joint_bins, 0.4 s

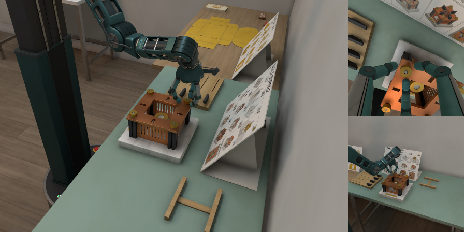R joints 16 32 73 42 -108 93, 543 -62 142, 0 0 -100, -11 -99 0, 42, tips 0 -29 153, 25 15 152, -25 15 153. Torso joints 811. Base. Camera 758 -937 768, -23 75 -62, 94 33 5

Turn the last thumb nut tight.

128 128 128 128 128 128 53 128 133 128 125 126 128 132 125 128 128 128 128 128
